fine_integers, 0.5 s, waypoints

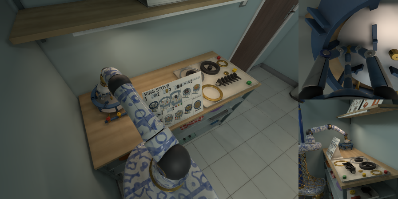R 721 158 844, 19 35 -92, -66 -65 -38, 11, tips 0 -12 146, 12 8 148, -13 6 148. Base. Camera 6 117 1599, 55 -28 -79, -46 -89 0
72058,15796,84400,-25301,10294,-609,1118,0,-1177,14614,1178,783,14761,-1342,636,14777,0,0,0

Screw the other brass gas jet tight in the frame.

72218,15919,84182,-21123,17389,1018,0,0,-1218,14630,875,581,14576,-667,228,14426,-3,-1,1
